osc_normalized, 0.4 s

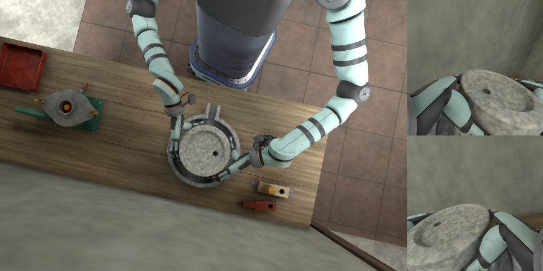R 607 101 123, 6 83 -55, 100 -7 1, 81, tips 13 -32 88, 18 111 89, 4 110 91. L 610 182 124, -1 -87 -49, -100 2 -1, 81, tips 13 32 88, 18 -112 88, 4 -111 91. Base. Camera 630 138 1076, -6 -2 -100, -47 88 1

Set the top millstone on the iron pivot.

[-0.001, -0.006, -0.074, 0.000, 0.000, 0.000, -1.00, 0.000, 0.000, 0.000, 0.000, 0.000, 0.000, 0.000, 0.000, 0.000, 0.000, 0.004, -0.071, 0.000, 0.000, 0.000, -1.00, 0.005, -0.006, 0.005, 0.000, 0.000, 0.000, 0.000, 0.000, 0.000, 0.000, 0.000, 0.000]
